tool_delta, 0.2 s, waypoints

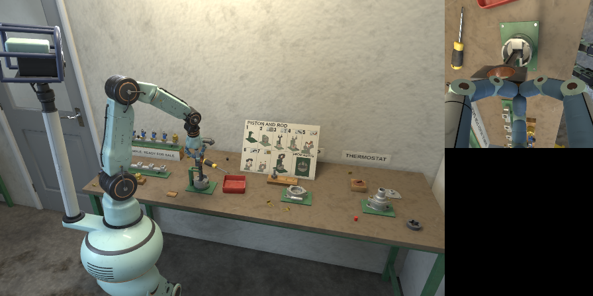R -153 792 1330, 3 99 17, -75 13 -65, 6, tips 0 -10 131, 9 4 132, -11 7 133. Base. Camera 996, -2 49 87, 100 3 0

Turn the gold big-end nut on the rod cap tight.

R500499497499502500505t500497500i503501500m497502500 B500500500
